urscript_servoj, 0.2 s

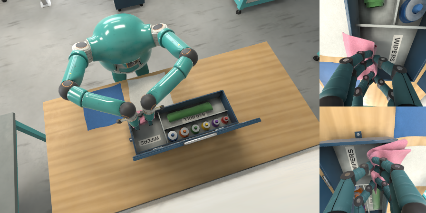R joints 138 46 -90 77 -64 88 58, 558 -36 119, -4 6 -100, -100 -2 4, 0, tips 0 -7 147, 12 6 147, -12 7 149. L joints 141 47 -95 80 -62 84 60, 550 32 119, -3 -6 -100, 100 1 -3, 0, tips 0 10 146, 12 -8 147, -12 -5 148. Torso joints 343. Base. Camera 932 10 1180, -38 9 -92, 27 96 -2
servoj([2.4023, 0.8042, -1.5716, 1.3476, -1.1174, 1.5303, 1.0084]) # right
rq_move(255) # right
set_thumb([0.000, -0.007, 0.147]) # right
set_index([0.012, 0.006, 0.147]) # right
set_middle([-0.012, 0.007, 0.149]) # right
servoj([2.4580, 0.8163, -1.6510, 1.4028, -1.0741, 1.4635, 1.0554]) # left
rq_move(255) # left
set_thumb([0.000, 0.010, 0.146]) # left
set_index([0.012, -0.008, 0.147]) # left
set_middle([-0.012, -0.005, 0.148]) # left
set_torso([0.343])
set_base([0.000, 0.000, 0.0000])

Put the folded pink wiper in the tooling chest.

servoj([2.3868, 0.7689, -1.5759, 1.2584, -1.1285, 1.5395, 0.9533]) # right
set_thumb([0.000, 0.010, 0.138]) # right
set_index([0.012, -0.007, 0.142]) # right
set_middle([-0.012, -0.008, 0.142]) # right
servoj([2.4427, 0.7855, -1.6570, 1.3215, -1.0793, 1.4715, 1.0046]) # left
set_thumb([0.000, -0.007, 0.139]) # left
set_index([0.012, 0.002, 0.142]) # left
set_middle([-0.012, 0.008, 0.142]) # left
